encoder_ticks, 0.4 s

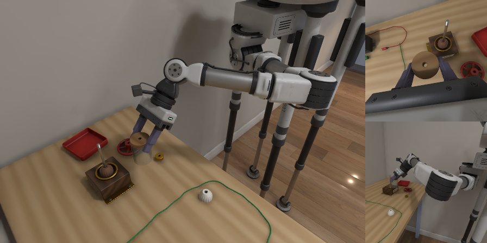R joints -84 98 80 124 -68 -72 121, 747 171 1025, 63 15 -76, 22 -97 0, 55. Torso joints 627. Base. Camera 876 679 1502, -36 -69 -62, -88 47 -2
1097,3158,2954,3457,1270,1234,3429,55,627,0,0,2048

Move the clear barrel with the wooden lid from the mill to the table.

1047,3081,3074,3522,1420,1266,3375,50,636,0,0,2048
